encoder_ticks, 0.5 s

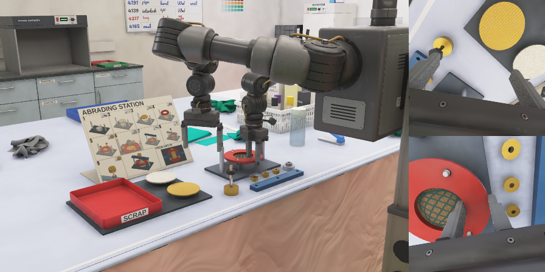R joints 87 1 -114 77 -66 2 80, 532 -39 64, 0 0 -100, -100 6 0, 35. L joints 102 31 -114 103 -70 6 98, 519 234 172, 0 0 -100, 90 44 0, 110. Torso joints 788. Base. Camera -500 1137 596, 72 -64 -28, -67 -74 -2
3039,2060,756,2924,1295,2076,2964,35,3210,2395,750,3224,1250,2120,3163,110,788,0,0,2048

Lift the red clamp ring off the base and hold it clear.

3096,2075,793,2979,1250,2105,2996,23,3209,2396,751,3225,1250,2119,3163,110,788,0,0,2048
